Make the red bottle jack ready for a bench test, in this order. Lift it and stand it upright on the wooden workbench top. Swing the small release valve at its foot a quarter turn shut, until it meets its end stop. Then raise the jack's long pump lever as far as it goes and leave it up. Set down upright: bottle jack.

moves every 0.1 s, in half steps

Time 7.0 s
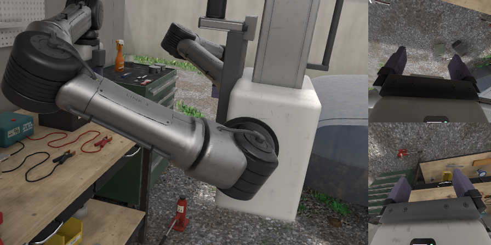C520 R548602637500600500475500403094e499539571 L444563469500600500525500597094e447535387

B499439506
B498435506
B498432506
B499430506
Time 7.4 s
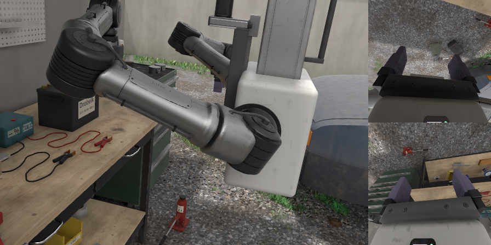C520 R553602664500600500477500403094e504539596 L451563494500600500523500597094e456535411

B498428506
B497426507
B497425507
B496424507
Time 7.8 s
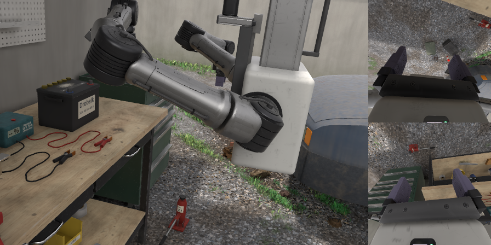C520 R557602694500600500479500402094e510539625 L459563522500600500521500598094e465535439

B496424507
B496424507
B495424507
B495425506
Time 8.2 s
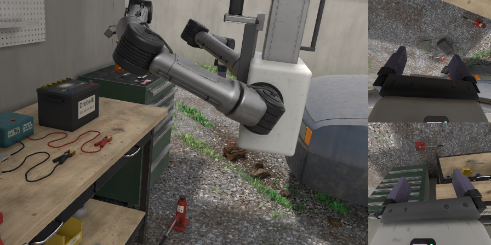C520 R562602725500600500481500402094e516539655 L468563551500600500519500598094e475535468

B495426506
B494427507
B494429507
B494432506
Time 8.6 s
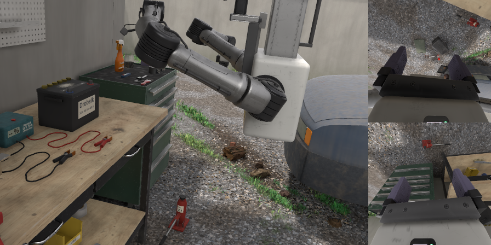C520 R567602754500600500483500402094e522539684 L476563578500600500517500598094e485535496

B494435506
B494438506
B494441505
B494445505
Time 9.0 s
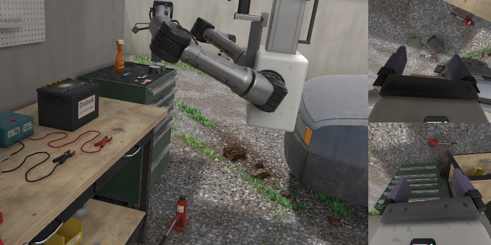C520 R571602779500600500484500401094e527539708 L483563602500600500516500599094e493535520

B495449505
B495453504
B495457503
B495462503
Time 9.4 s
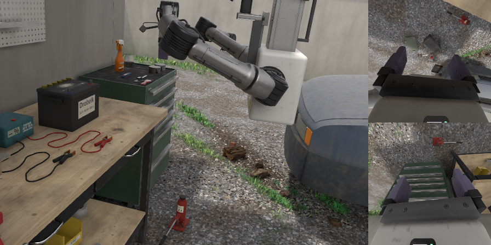C520 R574602798500600500485500401094e531539727 L488563620500600500515500599094e499535539

B496467503
B497472503
B497477502
B497482502
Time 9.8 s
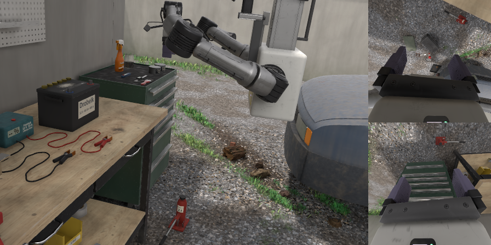C520 R575602808500600500486500401094e534539739 L491563630500600500514500599094e503535550

B499488501
B500493501
hold
hold
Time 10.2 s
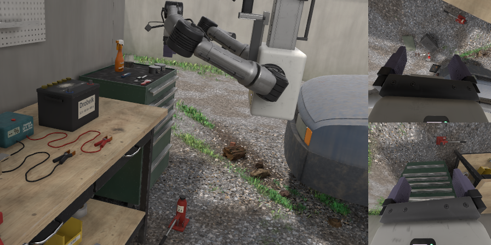C520 R575602811500600500486500401094e534539742 L491563632500600500514500599094e504535553

hold
hold
hold
hold
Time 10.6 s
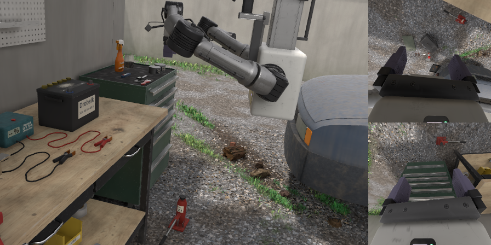C520 R575602811500600500486500401094e534539742 L491563632500600500514500599094e504535553

hold
hold
R500502500 L500502500
R500506500 L500506500
R500514500e500514500 L500512500e500514500
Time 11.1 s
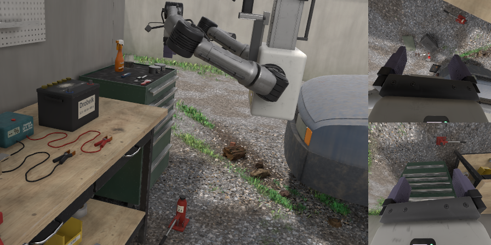C520 R575603811500600500486500401094e534540742 L491564632500600500514500599094e504536553

R500520500e500522500 L500520500e500522500
R500528500e500530500 L500528500e501530502
R500532500e500534500 L500534500e500534500
R500542500e500540500 L500542500e500540500
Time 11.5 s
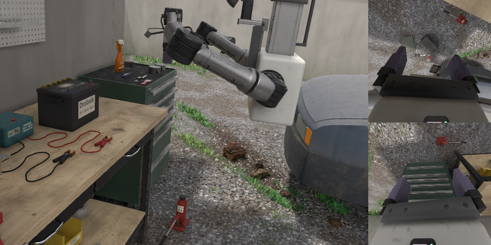C520 R575610811500600500486500401094e534546742 L491571632500600500514500599094e504542553

R500548500e500544500 L500548500e499544498
R500552500e501546502 L500552500e499548498
R500550500e500546500 L500550500e499548498
R500546500e500546500 L500546500e500546500
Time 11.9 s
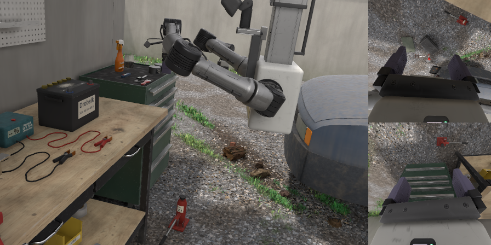C520 R575621811500600500486500401094e534555742 L491581632500600500514500599094e504551553

R500542500e500546500 L500542500e500544500
R500542500e500544500 L502542499e500542500
R500542500e500542500 L500542500e500542500
R500544500e500542500 L500544500e500544500
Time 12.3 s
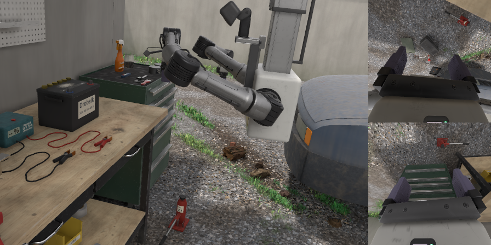C520 R575630811500600500486500401094e534565742 L491591632500600500514500599094e504561553

R500544500e500544500 L500544500e500544500
R500542500e500542500 L500542500e500542500
R500538500e500540500 L500538500e500540500
R500538500e500540500 L500538500e500540500
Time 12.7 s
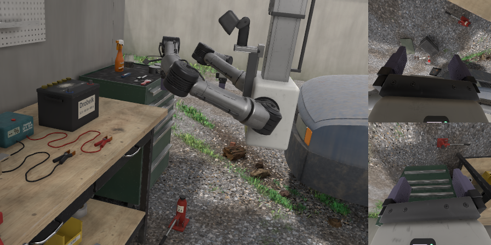C520 R575638811500600500486500401094e534574742 L491599632500600500514500599094e504570553

R500542500e500542500 L500542500e500542500
R500544500e500544500 L500544500e500542500
R500542500e500542500 L500542500e500542500
R500538500e500540500 L500538500e500540500
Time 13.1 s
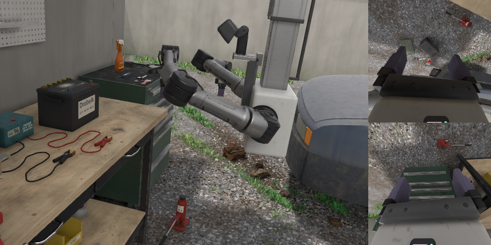C520 R575648811500600500486500401094e534583742 L491608632500600500514500599094e504579553

R500538500e500540500 L500540500e500540500
R500540500e500540500 L500540500e500540500
R500540500e500540500 L500540500e500540500
R500540500e500538500 L500538500e500540500
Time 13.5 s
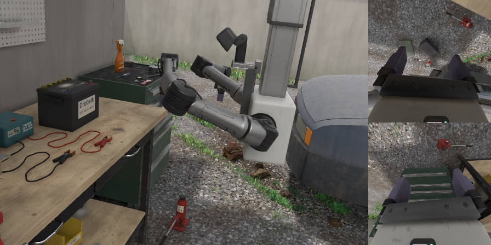C520 R575656811500600500486500401094e534591742 L491617632500600500514500599094e504587553

R500538500e500538500 L500538500e500538500
R500538500e500538500 L500538500e500538500
R500540500e500540500 L500540500e500540500
R500540500e500540500 L500540500e500540500
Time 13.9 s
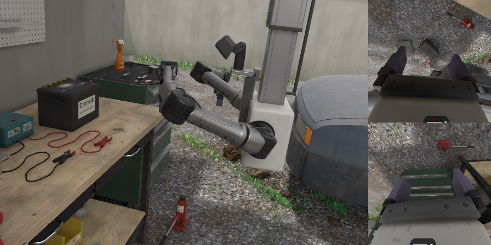C520 R575664811500600500486500401094e534599742 L491625632500600500514500599094e504596553

R500540500e500540500 L500540500e500540500
R500540500e500540500 L500540500e500540500
R500540500e500540500 L500540500e500540500
R500540500e500540500 L500540500e500540500
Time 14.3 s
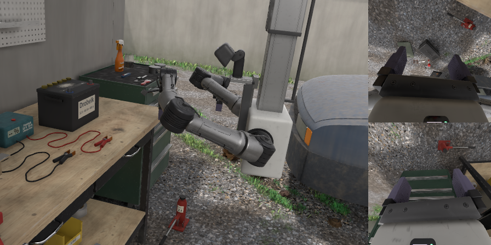C520 R575673811500600500486500401094e534608742 L491634632500600500514500599094e504604553

R500540500e500540500 L500540500e500540500
R500540500e500540500 L500540500e500540500
R500540500e500540500 L500540500e500540500
R500538500e500540500 L500538500e500540500
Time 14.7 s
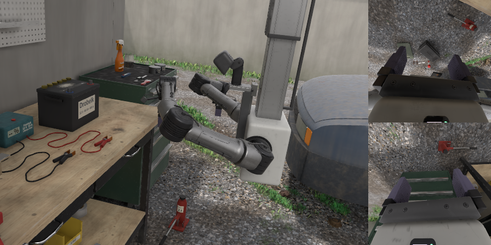C520 R575681811500600500486500401094e534616742 L491642632500600500514500599094e504613553

R500540500e500540500 L500540500e500540500
R500536500e500538500 L500538500e502538499
R500532500e501536497 L500532500e503536501
R500524500e501530497 L500522500e503530501
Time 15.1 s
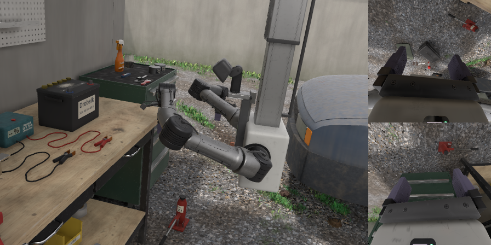C520 R575689811500600500486500401094e534625742 L491650632500600500514500599094e504621553

R500516500e501520497 L500516500e501520502
R500508500 L500510500
hold
hold
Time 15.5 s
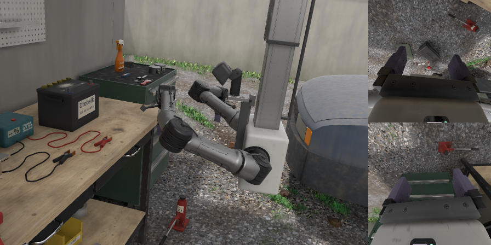C520 R575690811500600500486500401094e534627742 L491651632500600500514500599094e504623553

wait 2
R501502502 L500500500
R504504507503502496500
R507504514506502495500
R512506521507502492500
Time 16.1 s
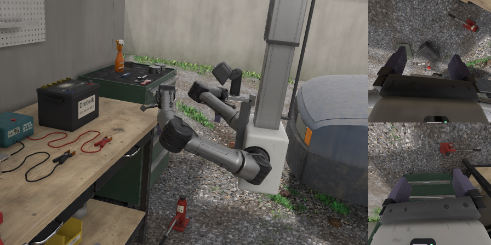C520 R576691812502600502486502401094e534628742 L491651632500600500514500599094e504623553

R516508528511504490500
R519508535515506486500
R522508540517506485500e491544509
R527508547520506481500e493550512
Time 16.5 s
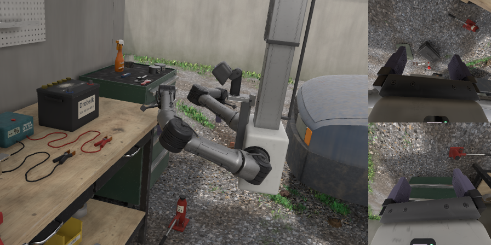C520 R580692819511599512483513402094e533635745 L491651632500600500514500599094e504623553

R533506553523506480500e496550515
R534502561527506478500e499552516
R535500567530506474500e499562516
R537496571532506473500e504564518
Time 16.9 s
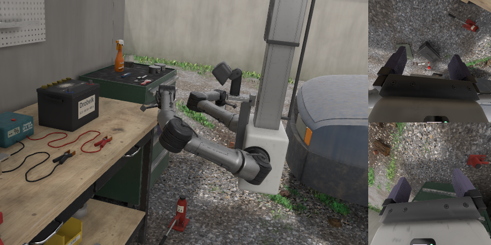C520 R587693832528592529482534408094e533646748 L491651632500600500514500599094e504623553

R538492573536504474500e507570519
R537488576538502473500e509578518
R536480578541500471500e517580521
R531476578543498470500e520580519
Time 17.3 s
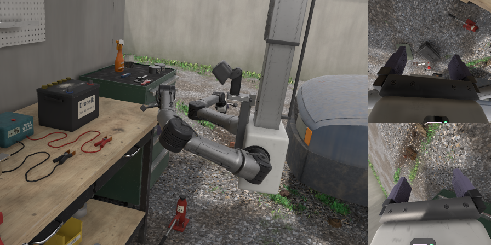C520 R595690848546573550490560421094e536662753 L491651632500600500514500599094e504623553

R527472578543496470500e528582520
R520468577545494469500e531580518
R514462575546490471500e542580522
R505462573546484471500e547580519
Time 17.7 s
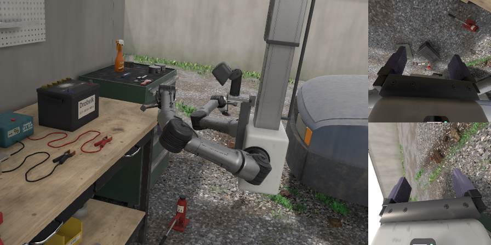C520 R600684864556543571509582444094e543679757 L491651632500600500514500599094e504623553

R497462571546480471500e552574519
R487466564547478473500e558574518
R480468559543474475500e563570516
R474472553541470474500e569562518
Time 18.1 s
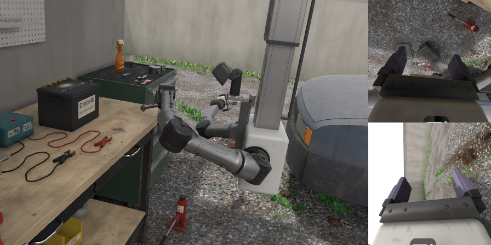C520 R598676878548506587533591476094e555694761 L491651632500600500514500599094e504623553

R467478547539466474500e574558515
R459488540535462476500e578554513
R456496533532460478500e580546514
R457506525526458481500
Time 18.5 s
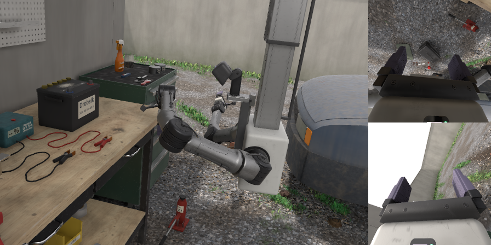C520 R590673886523476594550586510094e570705764 L491651632500600500514500599094e504623553

R459514520522456481500
R460520515520456481500
R464526509516456483500
R468532502510456484500e581510512
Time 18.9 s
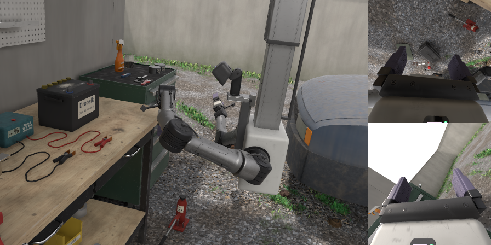C520 R582677890489461592553576538094e586709767 L491651632500600500514500599094e504623553

R474536497506458484500e586506512
R480540492504458485500e576498510
R488542488500460487500e567492510
R491542486498462487500e563488510
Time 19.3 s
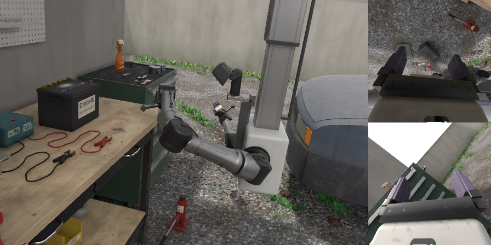C520 R577685888458461582546569556094e602709769 L491651632500600500514500599094e504623553

R497540486494464487500e558484510
R504538485492466488500e553480508
R509534482492470488500e548480508
R513534480493472490500e543480506
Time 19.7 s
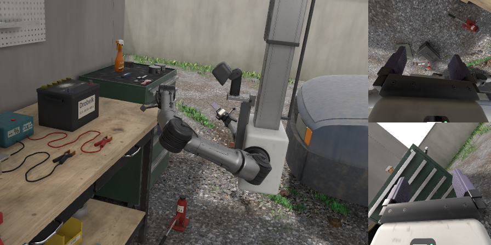C520 R578693885436470571537568563094e613706771 L491651632500600500514500599094e504623553

R514530482491474491500e537478507
R514526484489478492500e532478507
R514522484491480491500e529478506
R516518483492482493500e525480506
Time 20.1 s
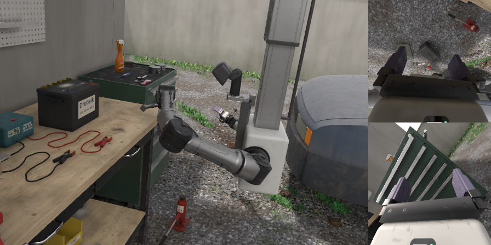C520 R581699881423478560531570564094e621701772 L491651632500600500514500599094e504623553

R517518485490484494500e520484504
R516512488493486495500e516482506
R513510489493488495500e513484505
R511508490494490496500e511488504
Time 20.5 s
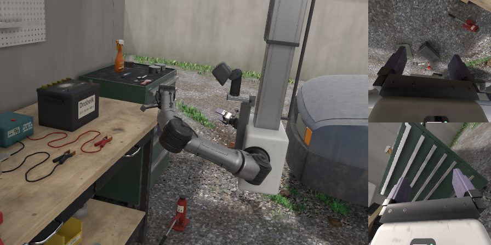C520 R584702878416485553527573563094e624698773 L491651632500600500514500599094e504624553

R508506494496494497500e507490501
R506506495496496497500
hold
R502500499500498500500
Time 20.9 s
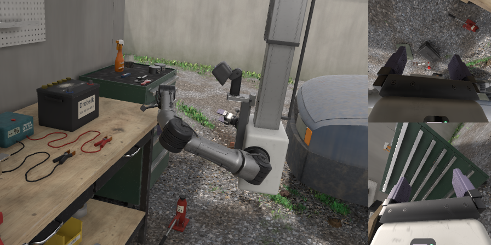C520 R585703877414488550526574562094e626696773 L491651632500600500514500599094e504623553

hold
R500500500
hold
hold
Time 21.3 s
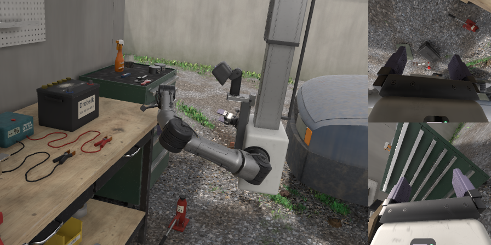C520 R585703877414488550525574562094e625696773 L491651632500600500514500599094e504623553

hold
hold
R497502499499500498500
R492506497502498495500
R487514495504498489500
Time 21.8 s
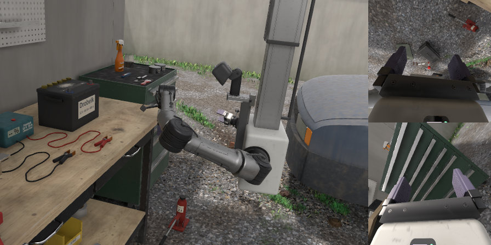C520 R585704877414489549526573563094e626696773 L491651632500600500514500599094e504623553

R479520493505496487500
R473530491505494482500
R467536487508492476500
R463544483510490471500
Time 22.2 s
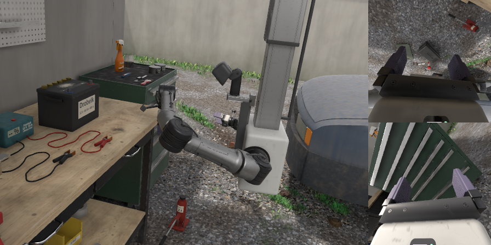C520 R579709875411498546533566567094e624697773 L491651632500600500514500599094e504623553

R459552480511488468500
R457558476514486464500
R454564474517482461500
R453570467519480457500
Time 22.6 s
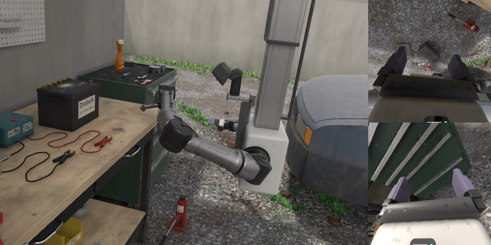C520 R570722870409518537541549577094e622698773 L491651632500600500514500599094e504623553

R451574464520476455500
R456584459523472451500e481514498
R457586457525468450500e479514497
R459590453526464449500e479510497
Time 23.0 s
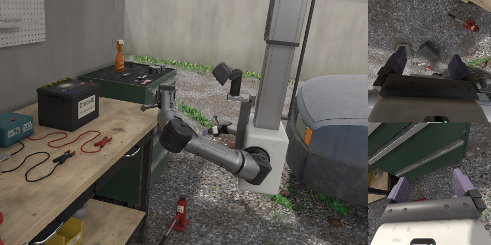C520 R560739862414544524536521591094e619701773 L491651632500600500514500599094e504624553

R465592450529460446500e481508498
R471594450531456445500e480510496
R476594447533450444500e480512496
R483592446535444443500
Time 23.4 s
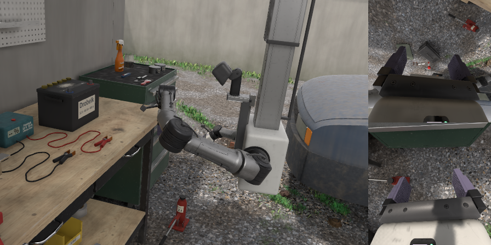C520 R554759851431572513507489599094e614703772 L491651632500600500514500599094e504623553

R488590448535440445500
R493586450535436445500
R499582452535432443500
R503576456535426443500
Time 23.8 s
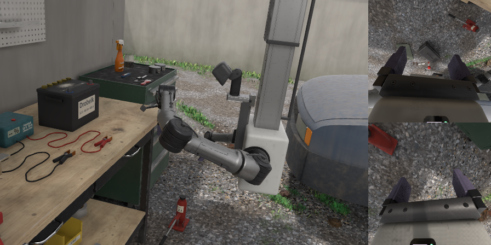C520 R552777840461592509454472584094e610705771 L491651632500600500514500599094e504623553

R505570460533422444500
R505562464532420447500
R505556469532416447500
R505548473531412445500
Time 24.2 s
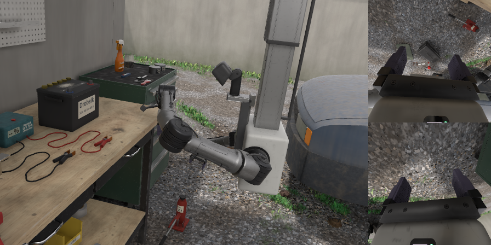C520 R553791832492598519407486535094e605708770 L491651632500600500514500599094e504623553

R500542478531410445500e474506497
R497536479529410446500e474502497
R491528482527408445500e476504496
R487524482527408445500e478506495
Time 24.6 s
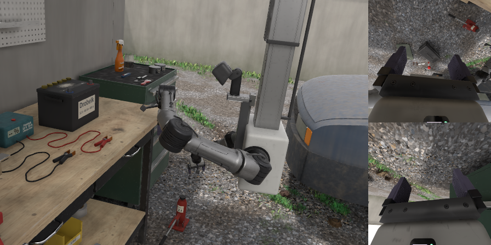C520 R552799828511590542408525470094e600709769 L491651632500600500514500599094e504623553

R484522481527408445500e480506496
R479518479525408446500e480504496
R474516475525410446500e480502496
R471514472526410447500e480502496
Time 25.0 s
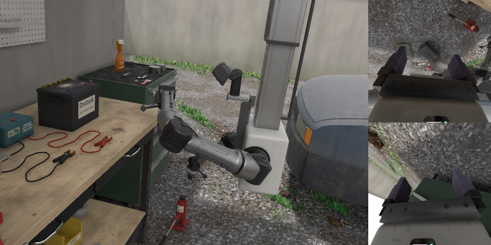C520 R548803824508575565463563432094e596710768 L491651632500600500514500599094e504623553

R469514468524412448500e483502497
R469514464524412448500e483500497
R469516459525414450500e483500497
R473516458526418452500e481500498
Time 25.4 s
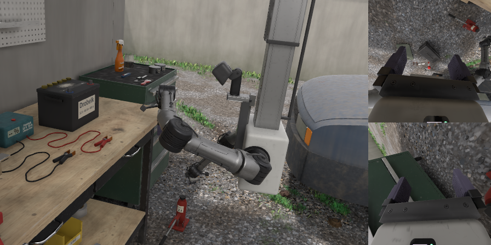C520 R541806816487563577533576444094e592710768 L491651632500600500514500599094e504623553

R476516451526420454500e486498498
R480516450525422456500e488496499
R486518449524424457500e489496501
R492518448523428460500e487496502
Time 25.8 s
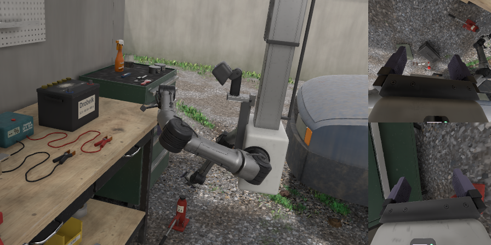C520 R536810805462557573577563491094e589709767 L491651632500600500514500599094e504623553

R497518448523430464500e489494501
R501518448522434467500e489496501
R508518447520436468500e487494502
R513518449519440471500e489494501
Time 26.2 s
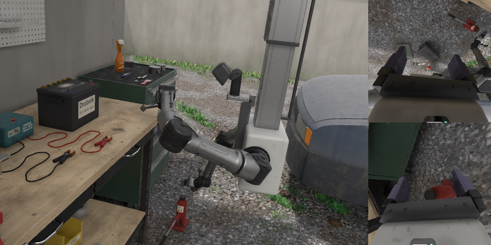C520 R537813794444558559583539541094e586708768 L491651632500600500514500599094e504623553

R516516455518444473500e492496502
R519516457517448476500e494496501
R521512461515452480500e495494503
R523512464514456482500e494494501
